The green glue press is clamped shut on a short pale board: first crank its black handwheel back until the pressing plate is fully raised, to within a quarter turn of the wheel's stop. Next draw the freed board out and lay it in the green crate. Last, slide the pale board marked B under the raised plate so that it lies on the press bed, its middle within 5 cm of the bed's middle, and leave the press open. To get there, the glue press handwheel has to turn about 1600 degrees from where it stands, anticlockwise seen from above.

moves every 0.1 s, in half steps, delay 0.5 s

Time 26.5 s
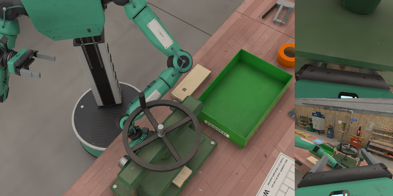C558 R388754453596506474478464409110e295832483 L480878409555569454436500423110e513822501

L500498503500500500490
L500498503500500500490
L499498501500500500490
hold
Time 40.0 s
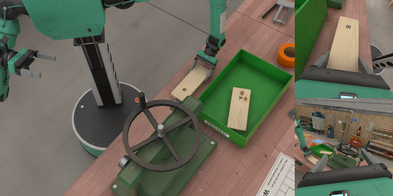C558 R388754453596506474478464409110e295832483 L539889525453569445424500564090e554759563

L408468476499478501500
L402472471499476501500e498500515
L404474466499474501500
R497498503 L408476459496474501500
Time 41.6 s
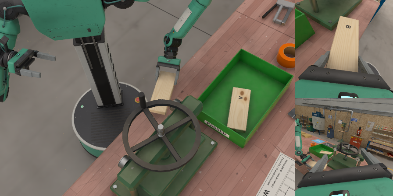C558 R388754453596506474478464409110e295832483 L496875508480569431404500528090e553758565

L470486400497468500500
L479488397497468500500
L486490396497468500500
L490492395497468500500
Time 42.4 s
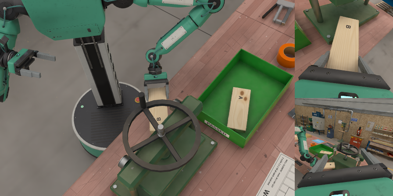C558 R388754453596506474478464409110e295832483 L484871476507570429401500490090e551788550

L487496398499464499500
L484498397499464499500
L484502397496464498500
L486510402496466498500
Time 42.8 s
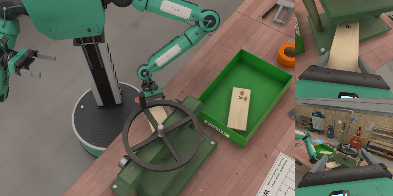C558 R388754453596506474478464409110e295832483 L483871452525570433406499465090e543803533

L491516410499468499500
L499520431499478499500
L505522452496486498500
L511522471
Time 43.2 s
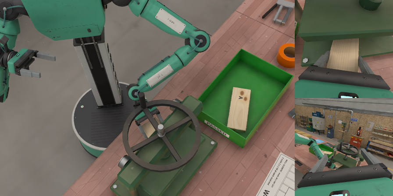C558 R388754453596506474478464409110e295832483 L480871430542570442419500441090e528815514

L512518484499498499500
L509510495
L501504501500500500500
hold
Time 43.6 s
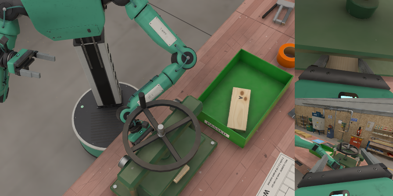C558 R388754453596506474478464409110e295832483 L479875412553570452433500426090e515821502

hold
L500502503
L500500503501500499520
hold
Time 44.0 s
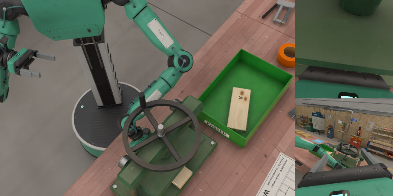C558 R388754453596506474478464410110e295832483 L480878408554569452435499424090e514821501

hold
hold
L498496504
L491492511
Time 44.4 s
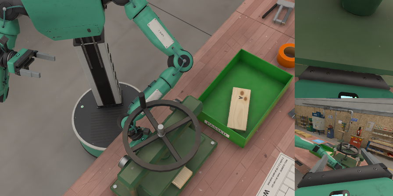C558 R388754453596506474478464409110e295832483 L480878408554569452435499424110e514822501

L482484519
L472472529
L460458537
L450446543
L444440549
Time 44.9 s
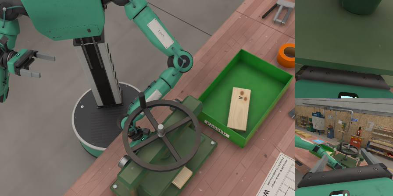C558 R388754453596506474478464409110e295832483 L480878409554569452435500424110e514822501

L446438547
L452440542
L463452534
L475466523e489494485
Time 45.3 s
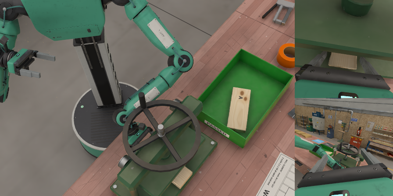C558 R388754453596506474478464409110e295832483 L473871415554569452434500424110e514822501

L487482512
hold
hold
hold
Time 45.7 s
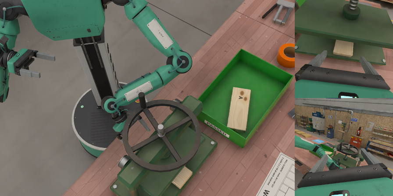C558 R388754453596506474478464409110e295832483 L462859424554569452434499425110e512822499

L500498503
hold
hold
L503500503
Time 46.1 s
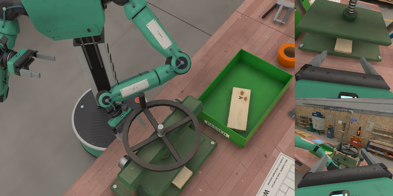C558 R388754453596506474478464409110e295832483 L460856426554569453435500424110e511821498

hold
hold
hold
hold
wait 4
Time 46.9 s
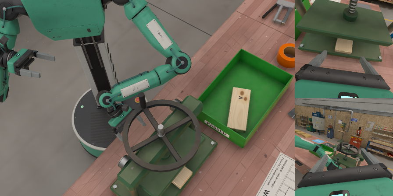C558 R388754453596506474478464409110e295832483 L460856426554569453435500424110e511821498

hold
hold
hold
hold
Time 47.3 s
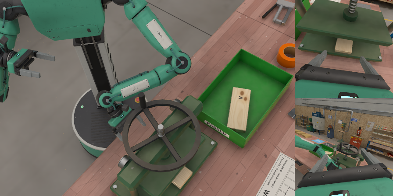C558 R388754453596506474478464409110e295832483 L460856426554569453435500424110e511821498

hold
hold
hold
hold
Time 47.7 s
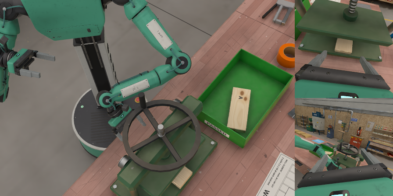C558 R388754453596506474478464409110e295832483 L460856426554569453435500424110e511821498

done
